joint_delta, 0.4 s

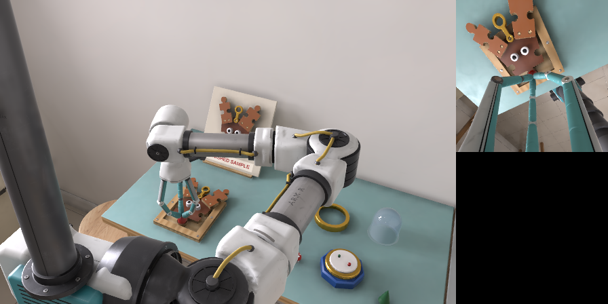R joints 96 21 -93 122 89 -87 -100, 450 56 865, 1 0 -100, -93 -37 -1, 1, tips 0 -3 199, 8 5 199, -6 5 199. Torso joints 283. Camera -223 -326 1671, 74 27 -62, 33 -94 -1

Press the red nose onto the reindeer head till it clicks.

R499501499503501499502499t500505499i492494497m508493498
